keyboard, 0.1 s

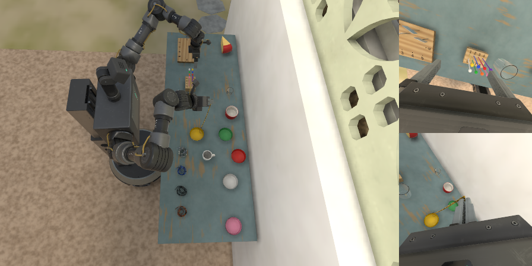R 122 965 568, 71 61 36, 71 -61 -35, 3. L 53 1202 1030, 0 100 0, 9 0 -100, 110. Base. Camera 2248, 7 92 38, 100 -7 0

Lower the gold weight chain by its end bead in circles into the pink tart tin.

R> r5 s1 l1
